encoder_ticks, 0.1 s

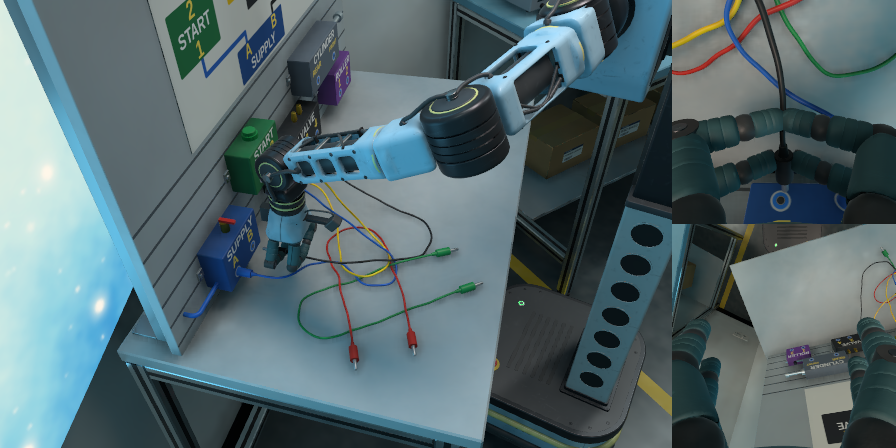R joints 164 18 -105 76 157 -115 -26, 279 -59 610, 0 0 -100, 0 100 0, 112, tips 19 -66 131, 19 66 131, -19 66 131, -19 -66 131. L joints 65 83 -89 83 89 -63 -75, 416 539 52, 5 1 -100, -26 97 0, 0, tips 19 5 107, 19 -6 107, -19 -12 107, -19 12 107. Torso joints 794. Base. Camera -96 1108 835, 43 -59 -68, -85 -53 -7
3911,2251,848,2911,3839,737,1755,112,19,-66,131,19,66,131,-19,66,131,-19,-66,131,2790,2995,1033,2991,3061,1331,1196,0,19,5,107,19,-6,107,-19,-12,107,-19,12,107,794,0,0,2048

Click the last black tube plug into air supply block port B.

3911,2251,848,2911,3839,737,1755,112,19,-66,131,19,66,131,-19,66,131,-19,-66,131,2790,2995,1033,2994,3060,1332,1198,0,19,-11,92,19,16,82,-19,11,82,-19,-11,82,794,0,0,2048
